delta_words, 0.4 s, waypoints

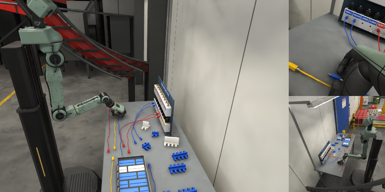R -220 885 1467, -13 95 28, 98 9 17, 10, tips 22 35 129, 23 78 130, 8 52 89, -13 49 80. Base. Camera 885, 0 43 90, 100 -1 0

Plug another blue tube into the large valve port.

R right 0 tipaway 0 close 6t500504500i500495500m500500500r500500500 B500500500
